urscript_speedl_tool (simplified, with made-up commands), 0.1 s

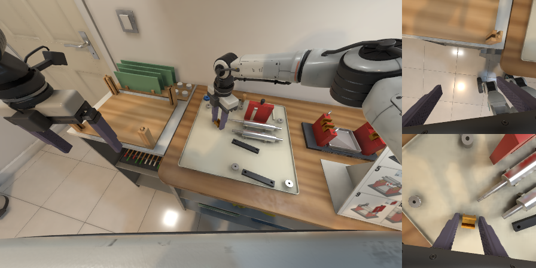R 78 473 423, 0 100 0, 53 0 -85, 45. L -295 322 201, 0 100 0, 100 0 2, 128. Base. Camera 491, 0 80 61, 100 0 0

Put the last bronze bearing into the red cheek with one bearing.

right: speedl(in_tool([0.000, 0.000, 0.000, 0.00, 0.00, 0.00]), a=5)
right: rq_move(246)
left: speedl(in_tool([0.000, 0.000, 0.000, 0.00, 0.00, 0.00]), a=5)
left: rq_move(0)
set_base([0.000, 0.000, 0.00])
